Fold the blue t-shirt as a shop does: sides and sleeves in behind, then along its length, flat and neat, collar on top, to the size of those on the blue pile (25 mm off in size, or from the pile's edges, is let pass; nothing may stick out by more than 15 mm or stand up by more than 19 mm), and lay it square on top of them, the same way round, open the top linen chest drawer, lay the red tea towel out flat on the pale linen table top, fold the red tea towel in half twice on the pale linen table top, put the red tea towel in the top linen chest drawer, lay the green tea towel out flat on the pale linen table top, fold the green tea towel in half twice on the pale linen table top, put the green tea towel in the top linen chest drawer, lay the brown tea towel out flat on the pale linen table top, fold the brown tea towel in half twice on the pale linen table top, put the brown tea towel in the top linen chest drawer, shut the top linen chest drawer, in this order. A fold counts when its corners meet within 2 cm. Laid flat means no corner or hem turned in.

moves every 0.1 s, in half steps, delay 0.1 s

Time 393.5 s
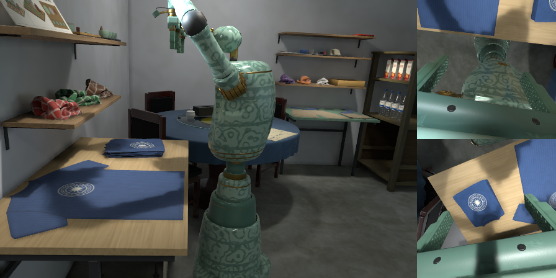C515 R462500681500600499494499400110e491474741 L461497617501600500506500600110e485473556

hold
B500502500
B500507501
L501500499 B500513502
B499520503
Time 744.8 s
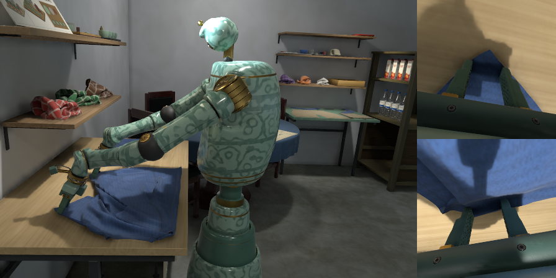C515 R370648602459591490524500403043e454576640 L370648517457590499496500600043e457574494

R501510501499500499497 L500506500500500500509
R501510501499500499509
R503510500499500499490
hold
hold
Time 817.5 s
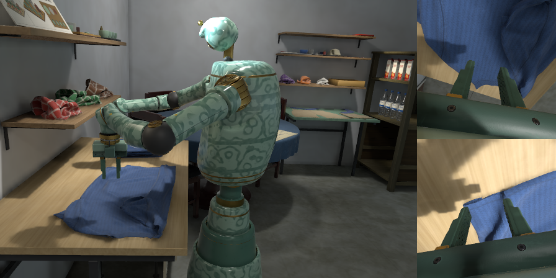C515 R392625641500600500600500504050e458562670 L419610509500600500598500521036e468556456

R497500489496520504500 L472504498503480506500
R494500483496528507497 L458506498504470507497e492514514
R492502482496532507500 L453508500503468508500
R492502482496532507500 L453510500502468510500
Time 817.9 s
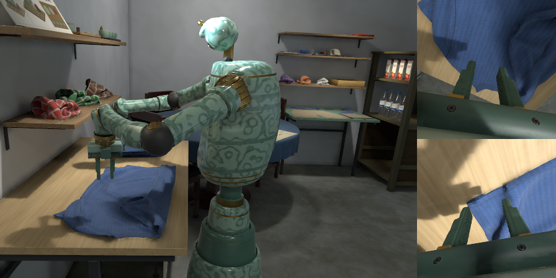C515 R391625638496600498599504485047e458563670 L411611509496600501592503539033e466558459

R493502485495532509500 L455510498503468511500
R493504485495532509500 L456512500504466510500
R493504485496532507500 L458514498504466510500
R493506485496532507497 L458514498502468510497
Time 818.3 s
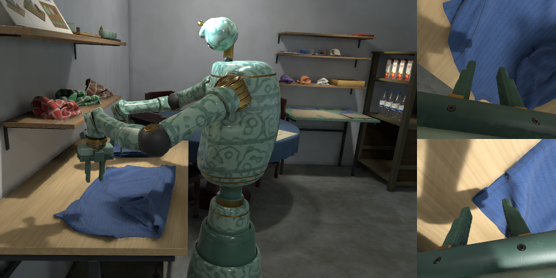C515 R389626634489599497592509462047e458564670 L402614508489599502580508560033e464560462

R494506486495532509500 L459516500502468510497
R493506487495534509500 L460516498504468510500
R491506489496532507500 L463516498504468510500
R490506488494532506500 L463518498503468508500
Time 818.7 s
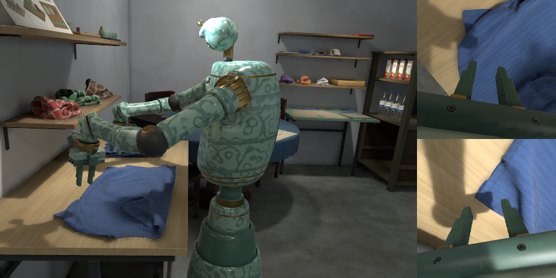C515 R387628631483598497579512440044e459566669 L393618508483598501563511577030e462562466

R490506488493532507500 L463518498504468510500
R491508489492534506500 L465518500506468508500
R493510490492532506500 L467520499506470508500
R491510489489532506500 L466524501507472510500
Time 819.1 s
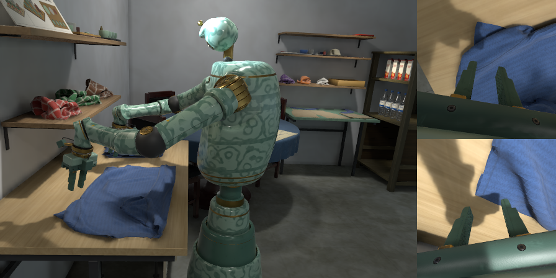C515 R385630629477597497562512422044e459568668 L386623508478597500543510590030e460564471

R491510489489534506500 L467526499509472508500
R490512490490534504500 L469526501509472508500
R490514490490534504500 L470528499509470508500
R490516490489534506500 L472530501509470508497
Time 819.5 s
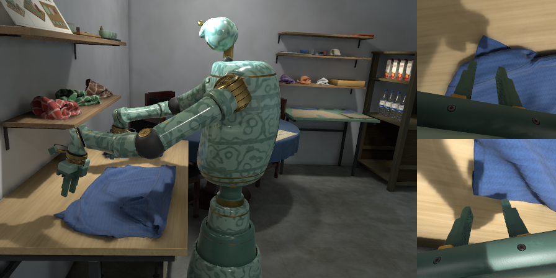C515 R383633627473596496540507409044e459570666 L379629508472596500523506597030e458567476

R488516492489534506500 L472530501509470508500
R488516492489532506500 L472532501506472508500
R488516492489532506500 L473534502506472508500
R491514495493526504500 L480526501507478507500
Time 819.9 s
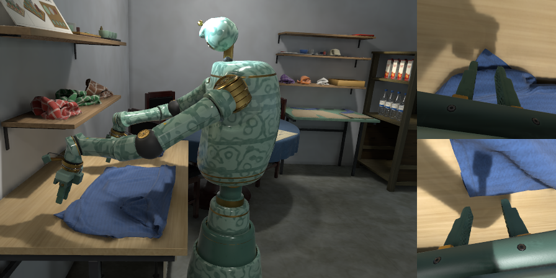C515 R380636625468595496516501401044e460573663 L373636508468595499501502600027e457569484

L492512500
hold
hold
hold
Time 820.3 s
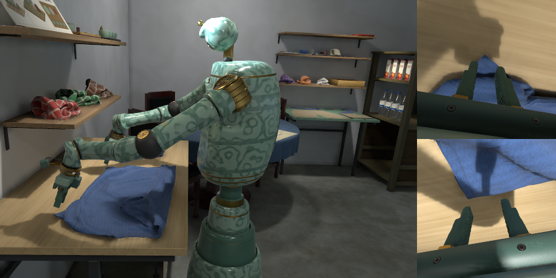C515 R379637625467594496511500401044e460573662 L371637508466594499497500600027e456570485

hold
hold
L499498501
hold
hold
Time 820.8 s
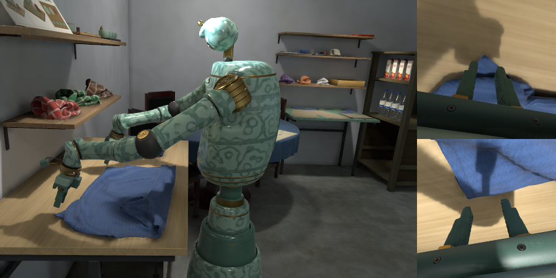C515 R379637625467594496511500401044e460573662 L371637508466594499497500600027e456569485

hold
R501514499 L500516500
R500528497 L500532503
R500532497 L500536503
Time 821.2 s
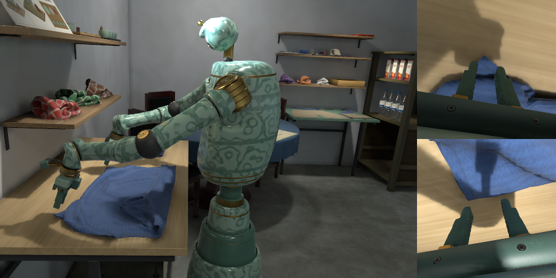C515 R380640625467594496511500401044e460575661 L371641508466594499497500600027e456570487

R500530497 L499532501
R501526499 L500528500
R503524500 L501522499
R503520500 L501516501
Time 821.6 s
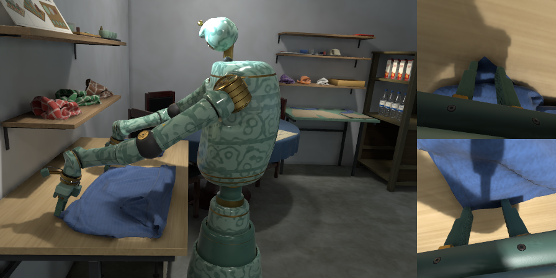C515 R379646624467594496511500401044e460577658 L371647508466594499497500600027e456572492

R501514499 L501510501
L500506500
hold
hold
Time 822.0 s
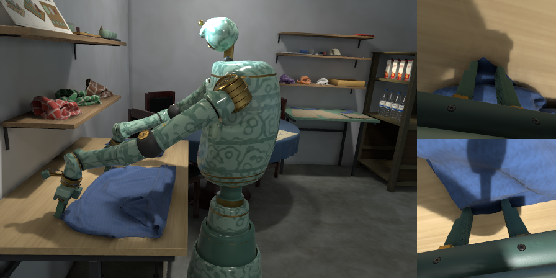C515 R380648624466594496511500401044e460577658 L371648508466594499497500600027e455572493

hold
R500502500500500500492 L503504500500498500497
hold
L500506500500500500497
hold
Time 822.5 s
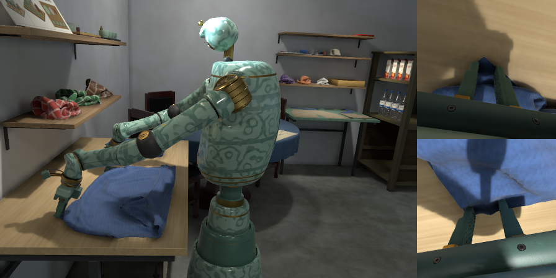C515 R380648624466594496511500401036e460577658 L371648508466594499496500600022e455572493

hold
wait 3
L501504499500500500503
hold
hold
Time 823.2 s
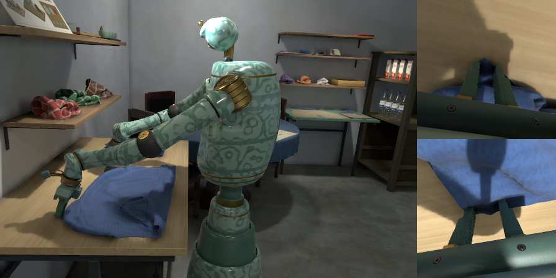C515 R380648624466594496511500401036e460577658 L371648508465594499497500600025e456572492

L503504500500500500497
hold
hold
hold
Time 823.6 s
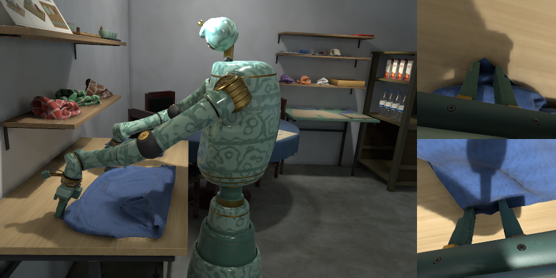C515 R380648624466594496511500401036e460577658 L371648508465594499497500600022e456572492

hold
hold
L500506500500500497503
hold
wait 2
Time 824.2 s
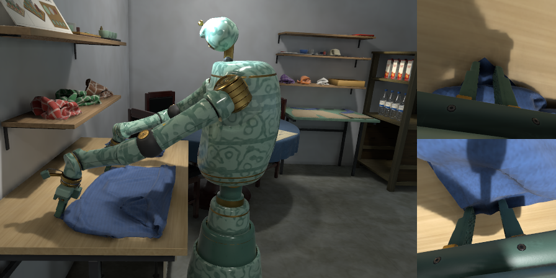C515 R380648624466594496511500401036e460577658 L371648508466594499497500600022e455572493

hold
L503504500500500500497
hold
hold
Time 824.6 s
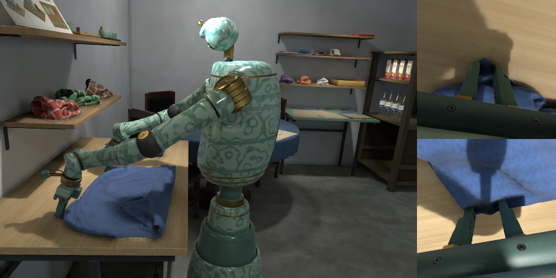C515 R380648624466594496511500401036e460577658 L371648508466594499497500600022e455572493

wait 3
L501504499500500500503
hold
hold
L501506499500498500497
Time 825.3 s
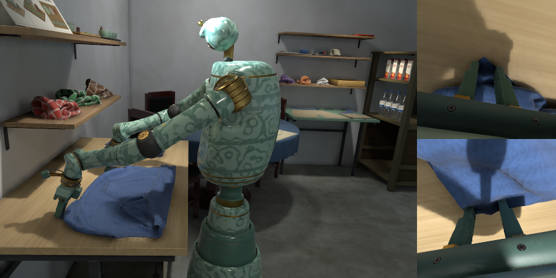C515 R380648624466594496511500401036e460577658 L371648508466594499497500600024e456572493

hold
hold
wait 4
L503504500500500500503
hold
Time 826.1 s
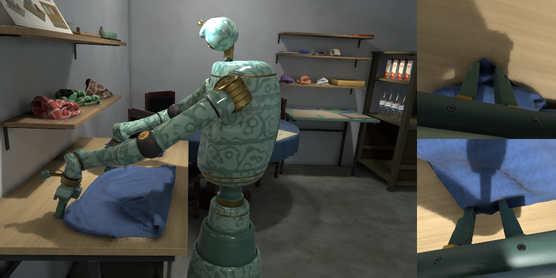C515 R380648624466594496511500401036e460577658 L371648508465594499496500600022e456572492

hold
L501506499500500497497
hold
hold
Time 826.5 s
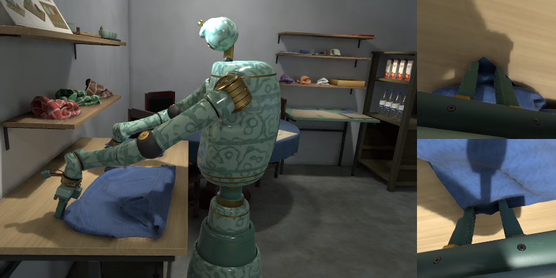C515 R380648624466594496511500401036e460577658 L371648508466594499496500600022e455572493

L503504500500500500500
hold
hold
L501506501500500500503
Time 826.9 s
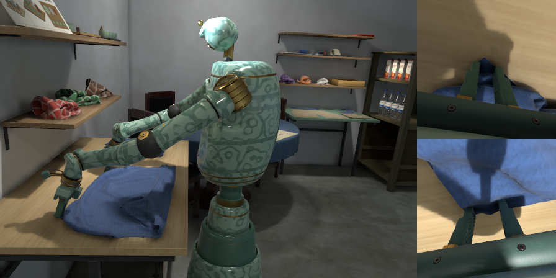C515 R380648624466594496511500401036e460577658 L371648508465594499496500600022e456572493

hold
hold
R500502500500500500492 L503504500501500499497
hold
hold
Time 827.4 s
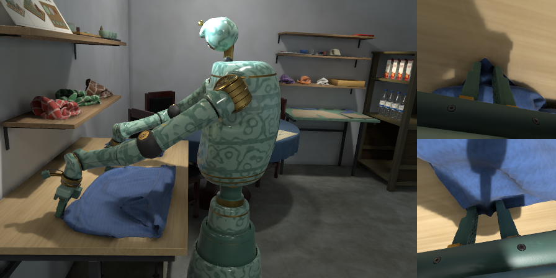C515 R380648624466594496511500401028e460577658 L371648508465594499496500600019e456572492

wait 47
R500502500500500500491 L501506499499500499497
hold
hold
hold
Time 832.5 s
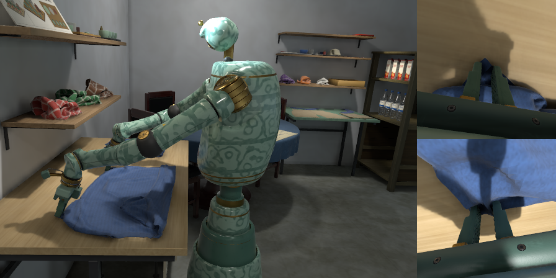C515 R380648624466594496511500401020e460577658 L371648508466594499496500600016e455572493

R500502500500500500492 L503504500500500500496
hold
hold
hold
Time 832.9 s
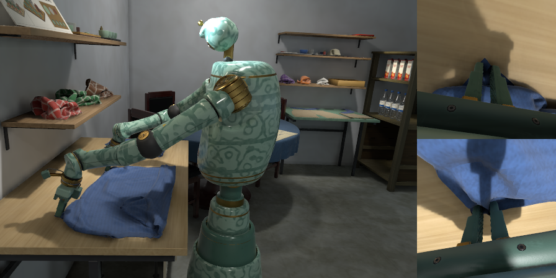C515 R380648624466594496511500401012e460577658 L371648508465594499496500600012e456572492

R499502501499500499494 L501506499500500500494
R499502501499500499494 L501506499501500499494
hold
hold
